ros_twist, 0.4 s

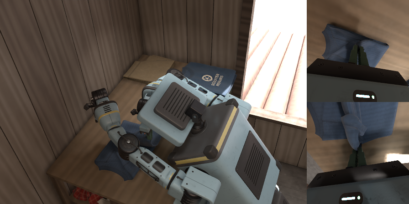R 409 9 146, 1 0 -100, 8 -100 0, 4. L 654 29 147, 1 1 -100, 10 -100 -1, 6. Base. Camera -191 973 1402, 37 -64 -67, -90 -44 -8

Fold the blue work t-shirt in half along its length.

right_twist: {linear: {x: 0.008, y: 0.072, z: -0.063}, angular: {x: 0.00, y: 0.00, z: -0.09}}
right_gripper: {position: 0.002}
left_twist: {linear: {x: 0.011, y: 0.050, z: -0.063}, angular: {x: 0.00, y: 0.00, z: -0.09}}
left_gripper: {position: 0.003}
cmd_vel: {linear: {x: 0.000, y: 0.000}, angular: {z: 0.000}}
